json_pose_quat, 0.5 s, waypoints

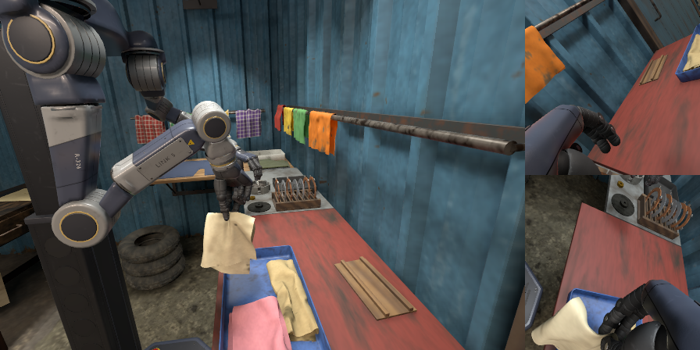R 318 -125 1023, -10 -24 -96, 39 88 -26, 0, tips 15 44 122, 24 55 125, 5 53 123, -10 43 56, -22 42 51. L 403 316 972, 27 -27 -93, -66 65 -38, 45, tips 15 -17 124, 24 -77 125, 6 -77 125, -10 -40 66, -21 -39 60. Base. Camera 359 -689 1290, 8 95 -29, 99 -10 -5
{"right": {"position": [0.318, -0.125, 1.023], "rotation": [0.023, -0.202, -0.970, 0.131], "gripper": 0.000, "thumb": [0.015, 0.044, 0.122], "index": [0.024, 0.055, 0.125], "middle": [0.005, 0.053, 0.123], "ring": [-0.010, 0.043, 0.056], "little": [-0.022, 0.042, 0.051]}, "left": {"position": [0.403, 0.316, 0.972], "rotation": [0.072, -0.380, 0.905, -0.177], "gripper": 0.045, "thumb": [0.015, -0.017, 0.124], "index": [0.024, -0.077, 0.125], "middle": [0.006, -0.077, 0.125], "ring": [-0.010, -0.040, 0.066], "little": [-0.021, -0.039, 0.060]}, "base": [0.000, 0.000, 0.000]}

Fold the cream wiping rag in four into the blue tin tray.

{"right": {"position": [0.293, -0.125, 1.022], "rotation": [-0.001, -0.035, -0.990, 0.135], "thumb": [0.018, 0.065, 0.112], "index": [0.021, 0.043, 0.120], "middle": [0.005, 0.045, 0.119]}, "left": {"index": [0.023, -0.076, 0.125], "ring": [-0.010, -0.040, 0.065]}}
